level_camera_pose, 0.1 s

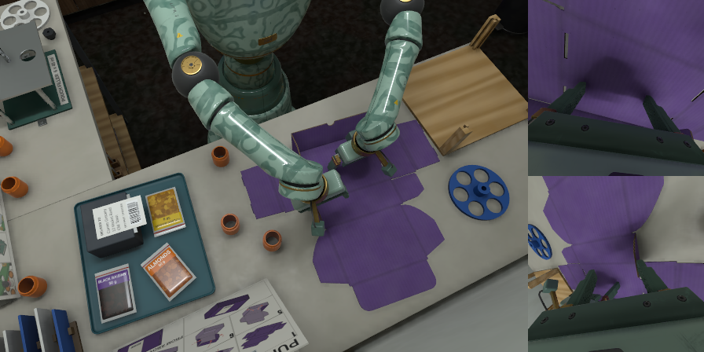R 159 808 291, 42 90 13, -86 43 -27, 71. L 240 891 437, -6 99 14, -91 0 -42, 102. Camera 907, 1 92 40, 100 -1 0
R540702323542590513414543473071 L560723359494599514409500458102

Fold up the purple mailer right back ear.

R546709325549586513418551474054 L560725360494599516409502458103
